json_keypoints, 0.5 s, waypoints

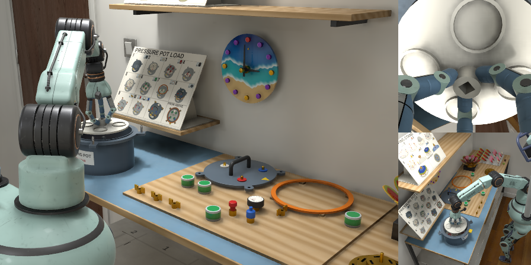R 475 476 178, 8 -3 -100, -39 92 -6, 23, tips 0 -17 146, 19 11 146, -16 10 145. Base. Camera -558 -956 658, 70 65 -29, 68 -74 0
{"arm": {"points": [464.9, 479.7, 297.4, 483.1, 456.8, 179.1, 466.4, 495.9, 176.6], "thumb": [0.0, -16.7, 145.8], "index": [19.3, 10.9, 145.7], "middle": [-16.3, 9.8, 145.2]}, "base": [0.0, 0.0, 0.000]}

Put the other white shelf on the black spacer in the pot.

{"arm": {"points": [464.5, 478.9, 285.3, 482.1, 458.1, 166.9, 466.7, 493.4, 164.7], "thumb": [1.0, 11.5, 128.6], "index": [-16.7, -11.9, 116.7], "middle": [16.8, -11.8, 117.2]}, "base": [0.0, -0.4, 0.000]}
